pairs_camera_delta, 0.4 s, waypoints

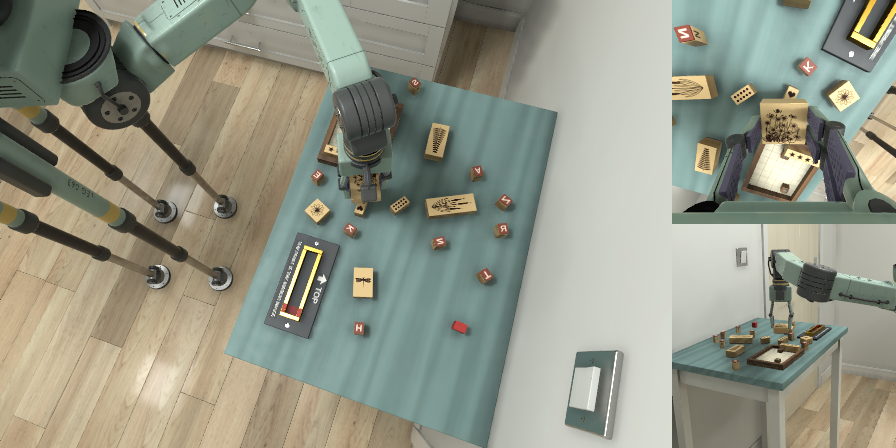R 54 -77 801, 7 30 95, -100 9 4, 55. Base. Camera 832, -6 -30 -95

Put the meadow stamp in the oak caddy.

position x=-31 y=-97 z=+33 rotation rx=+1.1 ry=+4.6 rz=+16.6 grip=-9 | base forward=-1 left=+0 turn_left=+0.0
